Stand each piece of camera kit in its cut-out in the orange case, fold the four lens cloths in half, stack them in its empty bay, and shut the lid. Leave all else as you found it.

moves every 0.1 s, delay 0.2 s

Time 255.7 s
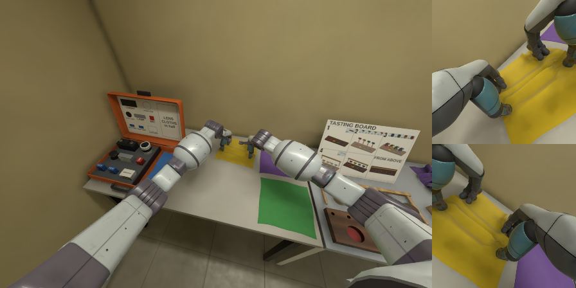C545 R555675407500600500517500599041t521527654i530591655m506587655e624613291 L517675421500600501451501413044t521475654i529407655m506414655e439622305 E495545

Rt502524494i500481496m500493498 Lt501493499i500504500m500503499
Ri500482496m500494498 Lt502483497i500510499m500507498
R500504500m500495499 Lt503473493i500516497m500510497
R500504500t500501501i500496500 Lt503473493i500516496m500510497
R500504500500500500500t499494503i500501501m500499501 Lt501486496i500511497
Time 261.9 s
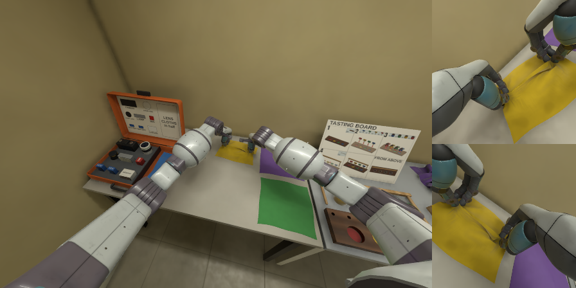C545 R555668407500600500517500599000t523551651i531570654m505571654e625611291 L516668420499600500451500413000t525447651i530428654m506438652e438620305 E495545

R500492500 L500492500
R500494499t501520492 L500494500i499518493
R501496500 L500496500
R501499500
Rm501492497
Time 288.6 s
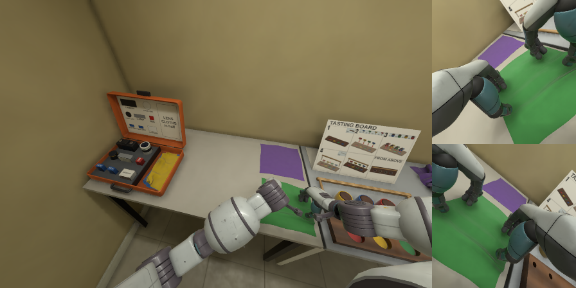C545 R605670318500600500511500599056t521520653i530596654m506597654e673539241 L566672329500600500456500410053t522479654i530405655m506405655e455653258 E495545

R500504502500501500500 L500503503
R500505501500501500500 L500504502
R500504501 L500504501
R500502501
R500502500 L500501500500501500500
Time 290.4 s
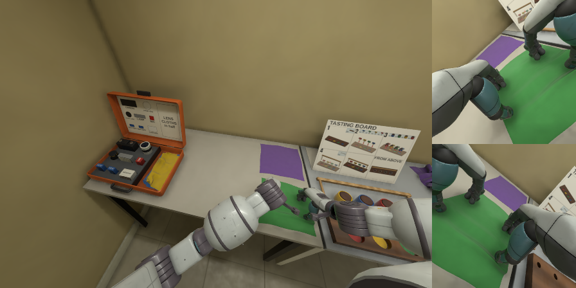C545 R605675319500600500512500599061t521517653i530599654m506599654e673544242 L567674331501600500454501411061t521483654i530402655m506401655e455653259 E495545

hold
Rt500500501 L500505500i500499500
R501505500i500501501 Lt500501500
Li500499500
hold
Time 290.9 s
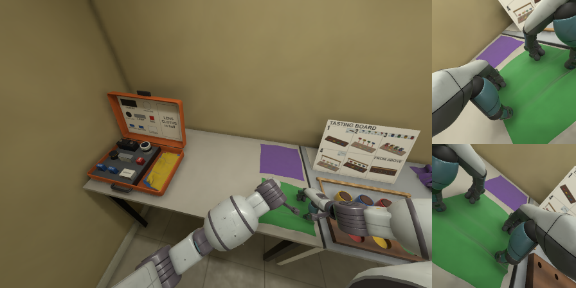C545 R605675319500600500512500599061t521517653i530599654m506599654e673544242 L567674331501600500454501411061t521483653i530401655m506401655e455653259 E495545

Ri500500501 Lt501500500m500501500
Rt500504500i500496500m500496500 Lt500496500i500504500m500504500
R500505500t500505500i500495500m500495500 Lt500495500i500505500m500505500
Ri500494499m500495500 Lm500505500
R501504500i500499499m500495500 Lm500505500
Rm500495500 Li500499500m500506500
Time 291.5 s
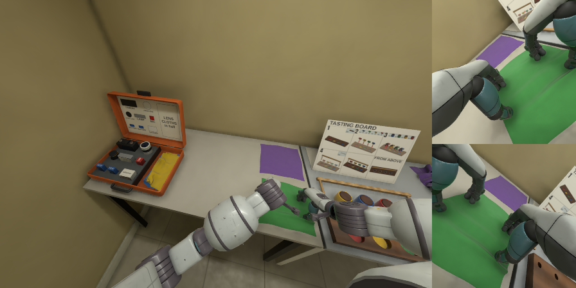C545 R605675319500600500512500599059t521517654i530598655m506595654e673544242 L567674331501600500454501411060t521482653i530402655m506403655e455653259 E495545

Rt500505499m500495500 Lm500501500
R501503501t500505499m500495500 Lt500495500
Ri500501500m500495500
Rt500505500m500495500 Lt500495500
R500504501t500505500m500495500 L500504501t500495500
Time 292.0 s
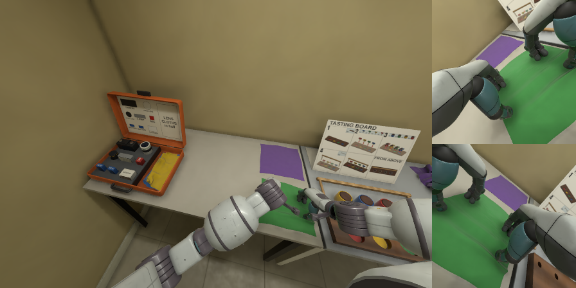C545 R605675319500600500512500599052t521520653i530597654m506589655e673544242 L567674331500600500454500411059t521481654i530402655m505403655e455653259 E495545

Rm500495500
Rt500506500m500494500 L500505501t500494500
Rm500499500
Rt500506500
hold
R501505500t500506500 Lt500494499
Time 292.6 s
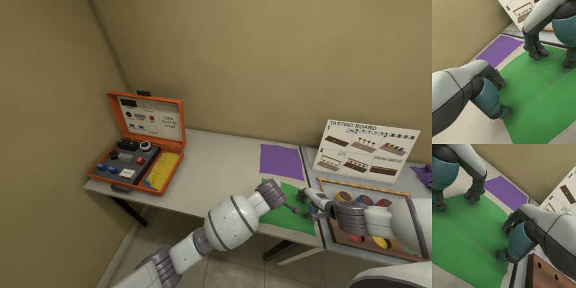C545 R605675319500600500512500599049t521523653i530598654m506587655e673544242 L567674331500600500454500411058t521480654i530402655m505402655e455653259 E495545

hold
R501504500t500506500
Rt500507499 Lm500501500
R501504501 Lt500495500
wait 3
R501505501 Lt500495500
hold
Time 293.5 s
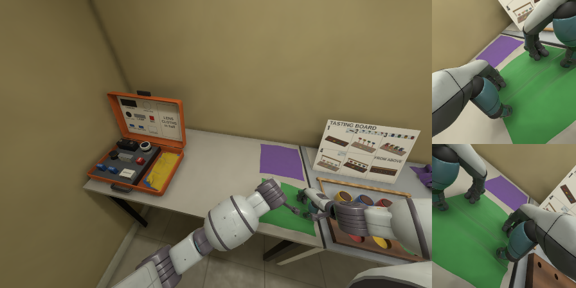C545 R605675319500600500512500599045t521526653i530598654m506586655e673544242 L567674331500600500454500411055t521478654i530402655m506402655e455653259 E495545

R501504501 Lt500494500
Rt501507499i500496500m500497499
Rt502517497i500489500m500493498
Rt503527493i500483498m500490497 Lt500493499
Rt503527493i500484497m500491497
R500505499t501517495i500485497m500492498
Ri499489498m500493499
Rt500505499i499490498
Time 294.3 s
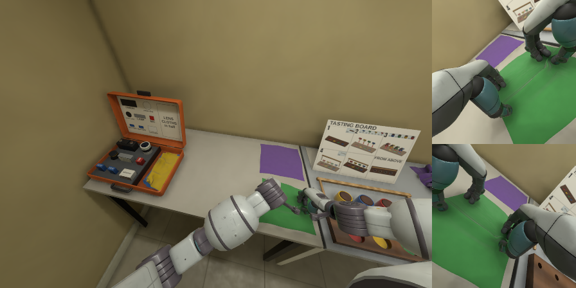C545 R605675319500600501512499599005t524554647i530583652m506575651e673544242 L567674331500600500454500411054t521476654i530402654m506403655e455652259 E495545

R501504499t500504499i500490498m500495499
R501505499t500505499i500490498m500495499 Lt501493499i500504500m500503500
Rt500506499i500490498m500494499 Lt502483497i500511499m500506499
Ri500490498 Lt503473494i500517498m500510498
Rt500507498i500489498m501494499 Lt502475493i500518497m500510497
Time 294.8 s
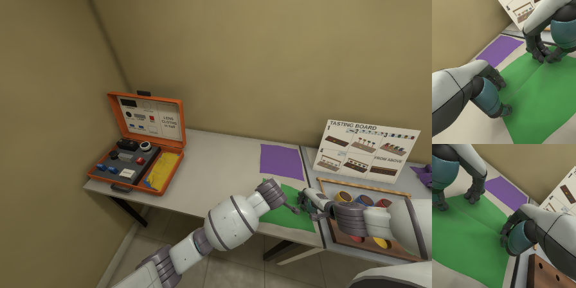C545 R605675320500600501512499599000t524557647i530579653m506570652e673545242 L567674331501600500454500411047t521471653i530404655m506404655e455652259 E495545

Rt500508497i500488497m501493498 Lt501483495i500518497m500509498
Rt500509497m501493498 L499505498t500490497i500515497m501507499
Ri499488496m500493497 L499505499m500506500
Rt500510496m500493497 L499505499t500495499i499510498m500506500
R501505497i500487496m500492497 Lt500495500i499510498m500505500
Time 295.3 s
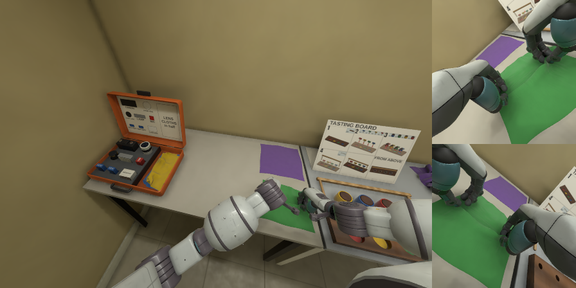C545 R605675320500600501512499599000t524557648i530578653m506569653e673545242 L567674331501600501454501411006t523445646i530420652m506417652e455653259 E495545

Rt500510496 L498506499i499510498m500505500
L498506499t500496499i500510497m500504499
Lt500495498i500511497m500505499
R500500500500500500500t500511496 L500500500500500500500t498517507i500492502m500497502
Lt498515508i500492503m500499503
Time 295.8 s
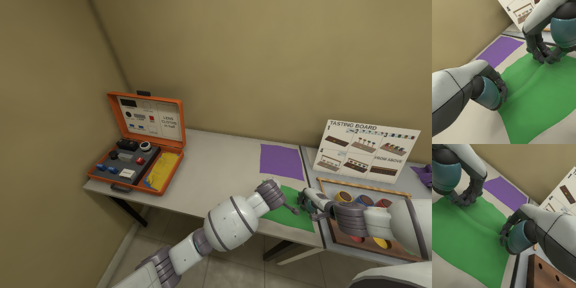C545 R605675319500600501512499599000t525557648i530578653m505568653e673544242 L567675331501600501454501411000t523439646i530424652m506424652e454653259 E495545

Ri499487496m501492497 Lt498512506m500500502
Ri499486496 Lt500502502m500503501
Rt500512495 Lt500499501m500504500
Rm501492496 Lm500504500
Rt500513495m501491496 Lt499498501m500504500
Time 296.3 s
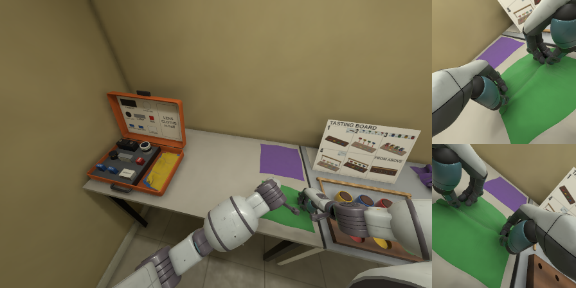C545 R605675319500600502512498599000t525556649i530577654m506568654e673544242 L567674331502600501454502411008t522450652i530418654m506425654e454653258 E495545

Ri500486495 Lt499497500m500504500
L500499500t499496500m500504500
L499493500500499501500t500496500m500504501
L499491500500498501500t500497500m500504500
L500493500m500505500
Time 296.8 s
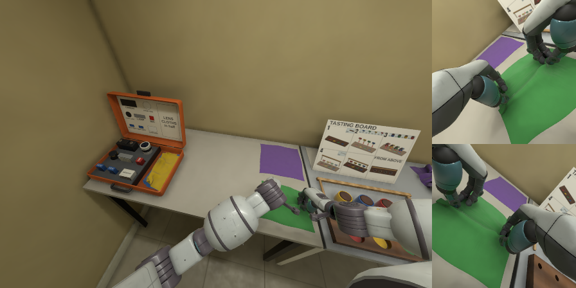C545 R605675319500600501512498599000t525556649i530577654m506568654e673544242 L567673331501600501454501411002t521447653i530416655m506432654e455653259 E495545

Lm500506500
L501499500t500498499i500503499m500501499
Lt501491495i500510497m500504497
Lt502481491i499516496m501506496
Lt503478489i499516495m501509495
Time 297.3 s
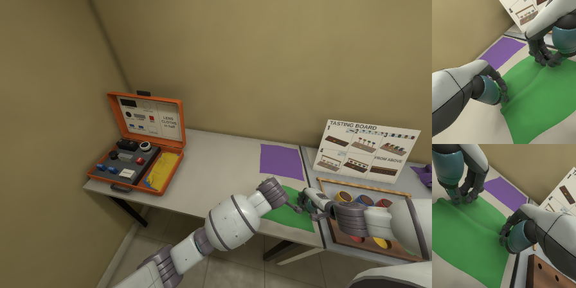C545 R605675319500600502512498599000t525556649i531577654m506567654e673544241 L567671331501600501456501410000t522445653i530418654m506436655e456652259 E495545

Lt501486493i500509497m501506497
L500499499t500501498i500502499m500496499
L500498498500499500500t500516501i500492501m499484502
L500497498500498500500t498532503i500487502m499477503e498498505
L499497497500498500500m500483502e495496509
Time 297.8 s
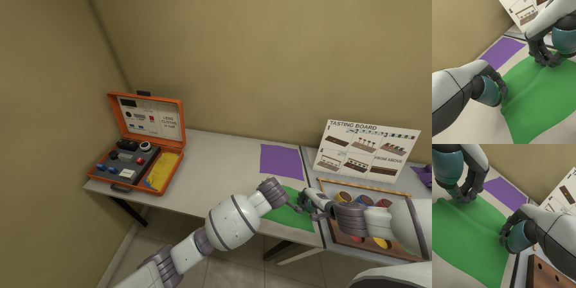C545 R605675319500600501512499599000t525556649i531577654m506567654e673544241 L567670331501600501456501410000t523441649i530424653m506434653e456652259 E495545

L499496497500497500500t498520502m500488500e494496511
L499498495499497500500e496497508
Rt499514494 L499500494499497501500
L498500495i500501500
L499500496500499500500
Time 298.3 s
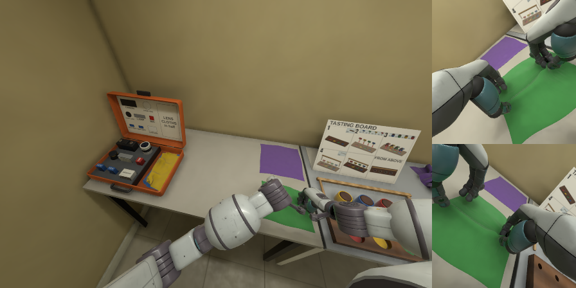C545 R605675319500600501512499599000t525556649i531577654m506567654e673544241 L566669329500600500460500408038t521471653i530412655m506413654e454651262 E495545

L499500498500499500500
L500501499
Lt501499500
hold
hold
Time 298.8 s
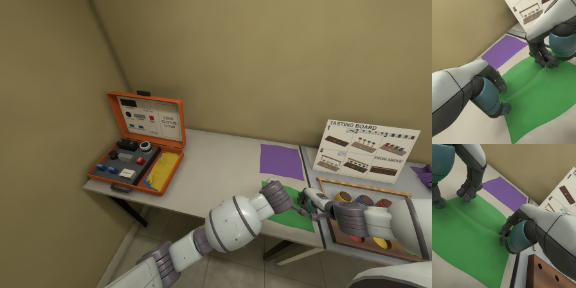C545 R605675319500600501512498599000t525556649i531577654m506567654e673544242 L566669328500600500462500408038t521471653i530413654m506413654e454651261 E495545

L500503500
L500505501500501500500
L500508503500502500500
L500509505500502500500
L500509505
L500506505500501500500
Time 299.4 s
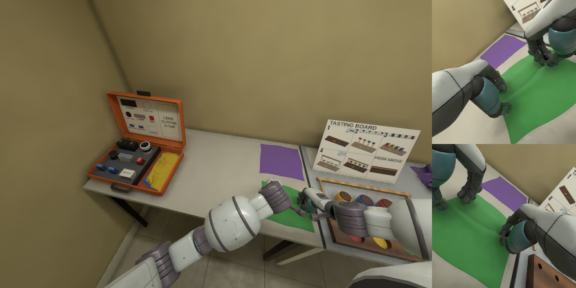C545 R605675320500600502512498599000t525556649i531577654m506567654e673544242 L566672329500600500460500408038t522471653i530413654m506413654e453651262 E495545

hold
L500501502
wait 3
L501501500
L501502500
L500503500
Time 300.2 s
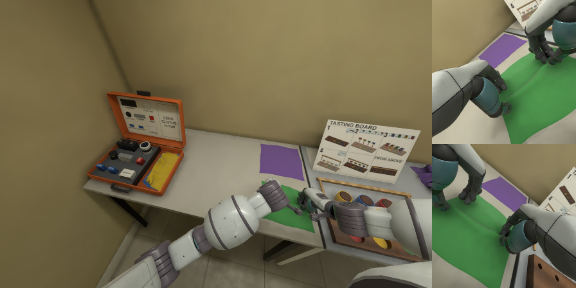C545 R605675319500600502512498599000t525556649i531577654m506567654e673544242 L566673330500600500459500409038t522471653i530413654m506413654e453651262 E495545

L500503500
L500503500
L500503500
L500504500
hold
hold
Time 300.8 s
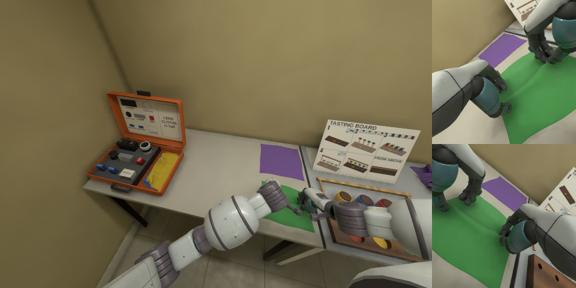C545 R605675320500600502512498599000t525557649i531577654m506568654e673544242 L566674330500600501459501409038t522471653i530413654m506413654e453651262 E495545

Lt500498500i500503500m500503500
Lt500496500i500504500m500505500
hold
L500504499500501500500i500505500m500505500
Lt500495500i500506500m500505500
L500504500501500500500t500495500i500506500m500505500
Lt500495500i500507500m500505500
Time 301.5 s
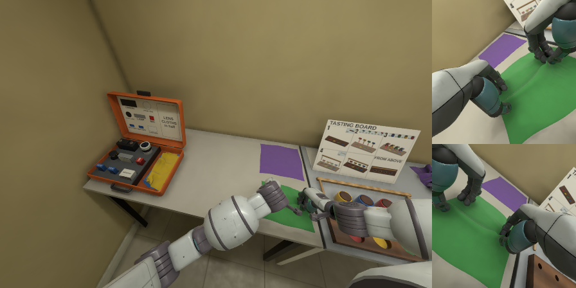C545 R605675320500600502512498599000t525557649i531577654m506568654e673544242 L566674330500600501458501409032t521470653i530416655m506419655e453651262 E495545

Lt500494500i500507500m500505500
L500505501t500493500i500506500m500505500
Li500507500m500505500
Lt501491499i500507499m500505500
Lt501490499i500508499m500505500
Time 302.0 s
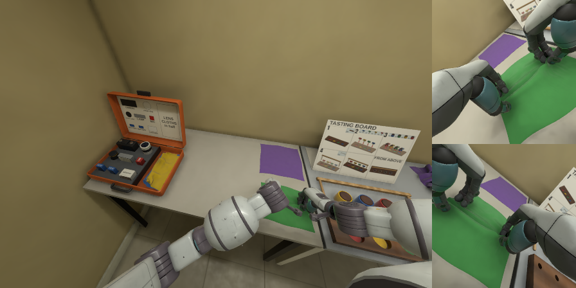C545 R605675320500600502512498599000t525557649i531577654m506568654e673544242 L566674330500600501459501409022t521469654i530425655m506427655e453652262 E495545

Lt501489499i500508499m500505500
Lm500505500
L499505501t501489499i500501500m500506500
Lt500494499m500506500
Lt501490498i500505499m500502499
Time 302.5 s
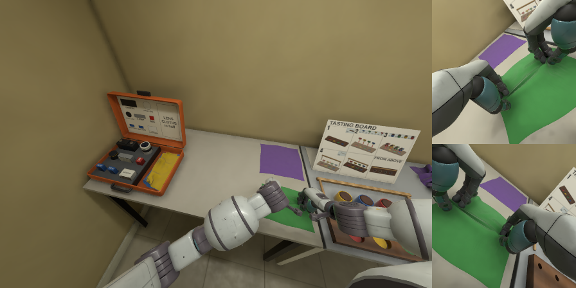C545 R605675320500600502512498599000t525557649i531577654m506568654e673544242 L566674330500600501459501409011t521465655i530432655m506434655e453652262 E495545

Lt501480494i499513496m501504497
L500505501500500500500t503470490i499518493m501507495
Lt503471489i499518492m501508496
hold
Lt503474490
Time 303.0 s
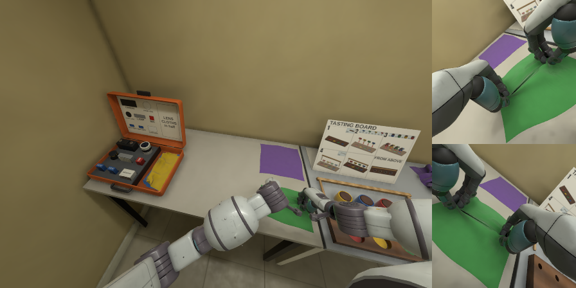C545 R605675319500600502512498599000t525557649i531577654m506567654e673544242 L566674330501600501459501409000t521456653i530436654m506438653e453652262 E495545

hold
Lt503474490i499517492
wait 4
R501501500 L499504500
R501500500 L499503500
L499502500
R501499500
L500501500
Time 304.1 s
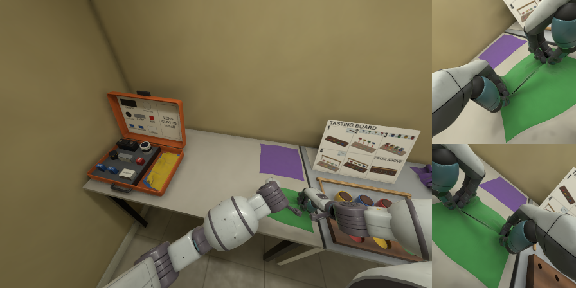C545 R605674319500600501512499599000t525557649i531577654m506567654e673544242 L566674330501600501459501409000t521455653i529436654m506438654e453652261 E495545

R500499501 L500500500
R500499501 L500500500
R500498500 L500499500
R500498500 L500499500
R500498500 L500498500
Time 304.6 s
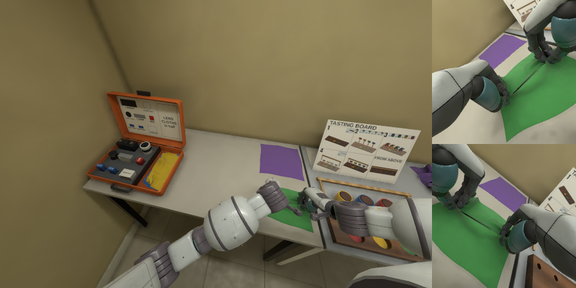C545 R605674319500600501512499599000t525557649i531577654m506567654e673543241 L566673330500600501459501409000t522455653i529436654m506438654e453652261 E495545

R500497500 L500498500
R500497500 L500497500
R500496500 L500496500
R500496500 L500495500
R501494500 L500494500
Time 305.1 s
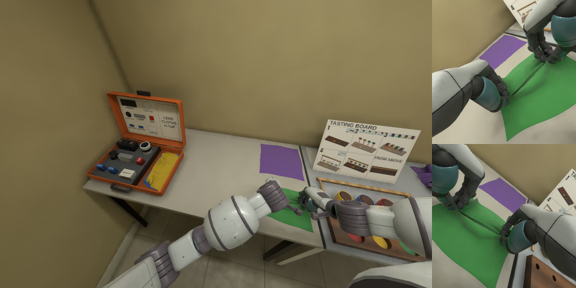C545 R605672319500600501512499599000t525557649i531577654m506567654e673542241 L566672330500600501459501409000t521455653i529436654m506438654e453651262 E495545

R500494500 L500494499
R500492500 L500492500
R500491499 L500491500
R500490499 L500490500
R500490500 L500490499
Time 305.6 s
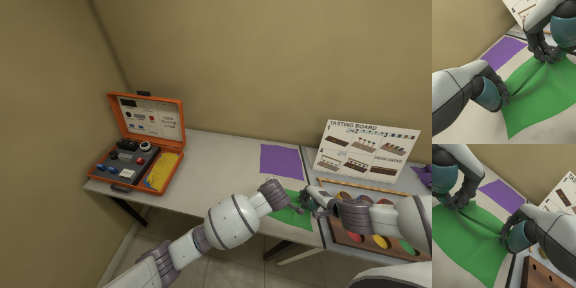C545 R605669320500600501512499599000t525557649i531577654m506567654e673538241 L566669330500600501459501409000t521455653i529436654m506438654e454651263 E495545

R500490500 L500490500
R500490500 L500490500
R500492500 L500492500
R500495500 L500494500
R500498500
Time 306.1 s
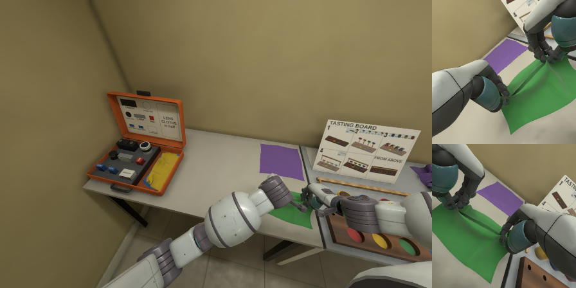C545 R605664319500600501512499599000t525557649i531577654m506567654e672533241 L566664330500600501459501409000t521455653i529436654m506438654e455650264 E495545

R500499500
hold
hold
hold
R499494501500499500500 L498495500
R497486502 L497488500e499498506
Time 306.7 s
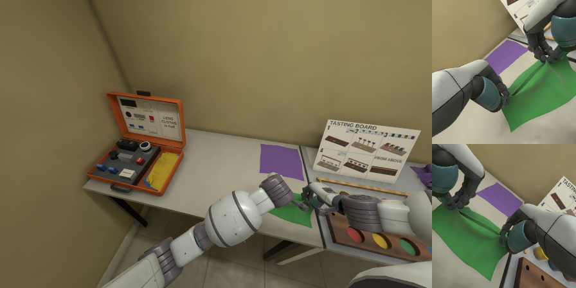C545 R605662319500600501512499599000t525557649i531577654m506567654e672532241 L566662330500600501459501409000t521455653i529436654m506438654e455650264 E495545

R495477503499498500500 L494479501500499500500e497493514
R492472503499497500500 L492473501499498500500e492488526
R488469506499495500500 L488469503499497500500e491487526
R484470508499494500500 L483470503499497500500
R477476513499493500500 L475476504499495501500
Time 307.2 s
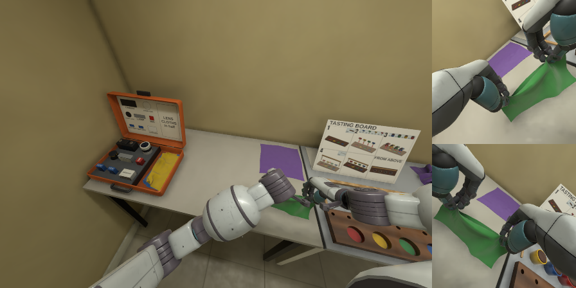C545 R602651321500600501508499600000t525557649i531577654m506567654e672524240 L563652330501600501461501408000t521455653i529436654m506438654e453646272 E495545

R471483516500493500500 L469483506499494501500
R467491518500493500500 L465490507499493500500
R466494519500492500500 L465494508499493500500
R466497519500492500500 L464497507500492501500e479501497
R466498519500493501500 L465498507500492501500e478500497
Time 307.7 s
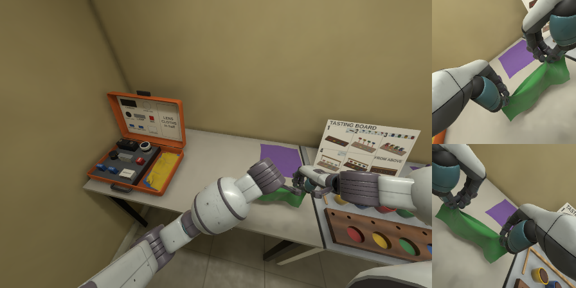C545 R586643330501600499493501600000t525556649i531577654m506567654e672534242 L545643334501600500472500404000t521455653i529436654m506438654e446647272 E495545

R465499519500493501500 L465499507500493501500e478501496
R465499519501493500500 L465499507500493500500e480501494
R465500519501492500500 L465500506499492500500e480502493
R466499519500492500500 L465499507500492501500
R465499519500493500500 L467499506500492501500
